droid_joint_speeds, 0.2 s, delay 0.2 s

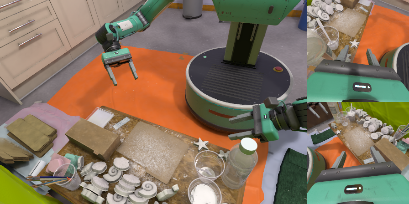R joints -4 49 8 112 -92 64 -52, 532 -365 513, 50 64 -58, 83 -54 12, 78. L joints 17 21 -23 103 69 -75 131, 549 65 435, 14 -79 -59, -98 -19 2, 58. Torso joints 237. Camera 977 51 963, -59 -39 -71, -46 88 -11

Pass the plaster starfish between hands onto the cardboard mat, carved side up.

[0.44, -0.15, -0.50, -0.13, -0.10, 0.11, -0.48, 0.29, 0.03, -0.14, -0.10, -0.17, -0.22, 0.12, 0.06, 0.48, -0.005]
